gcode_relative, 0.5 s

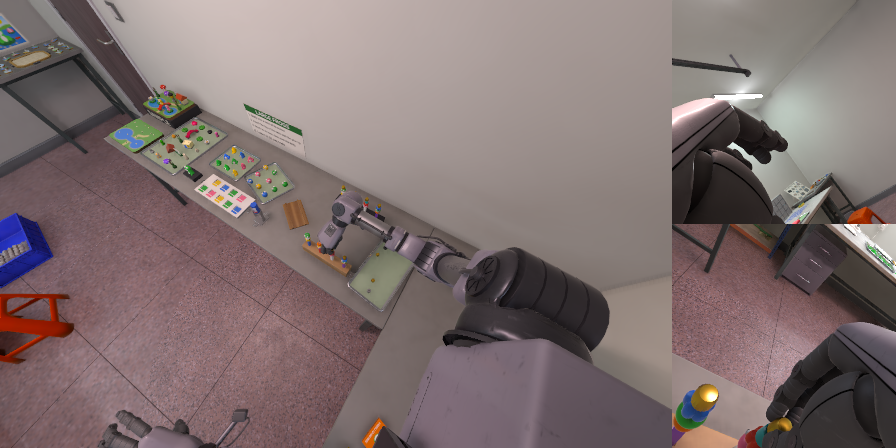R 407 -347 162, 1 0 -100, 17 98 0, 7, tips 15 36 124, 21 58 125, 5 59 125, -12 43 56, -28 40 51. L 444 257 384, 75 26 -61, -59 -17 -79, 96, tips 15 12 123, 26 -105 124, 5 -106 125, -16 -106 122, -40 -102 103. Base. Camera 197 -56 983, 28 -42 -87, -83 -55 0

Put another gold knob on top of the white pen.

T1 G91 G1 X2.2 Y2.2 Z-0.4 A-0.2 B0.0 C-59.5 S0.0
